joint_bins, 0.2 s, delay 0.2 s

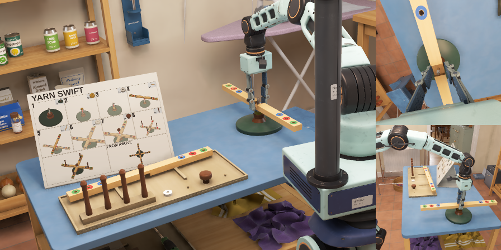R joints 8 67 21 50 -21 67 -2, 700 0 910, -1 0 -100, -19 98 0, 38. Torso joints 411. Camera -1073 648 1677, 89 -19 -40, -25 -96 -9

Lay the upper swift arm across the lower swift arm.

128 125 128 128 129 131 128 81 128
